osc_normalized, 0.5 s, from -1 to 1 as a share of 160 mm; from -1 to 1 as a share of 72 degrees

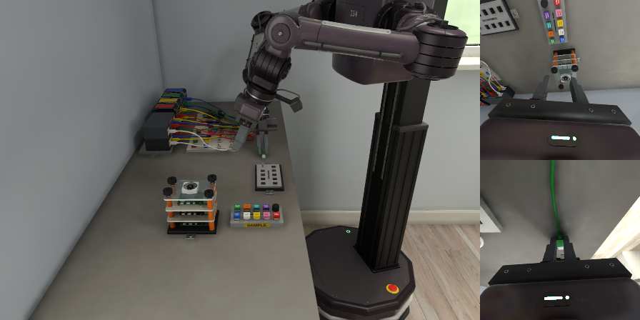R 386 -86 15, 6 41 -91, -99 15 0, 13. L 555 294 249, 34 -17 -93, 47 88 1, 40. Base. Camera 732 1107 640, -19 -86 -47, -97 23 -3

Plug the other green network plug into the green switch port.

[0.007, -0.004, 0.505, 0.017, -0.006, -0.046, 1.00, 0.001, 0.000, -0.001, 0.000, 0.000, 0.000, 0.27, 0.000, 0.000, 0.000]
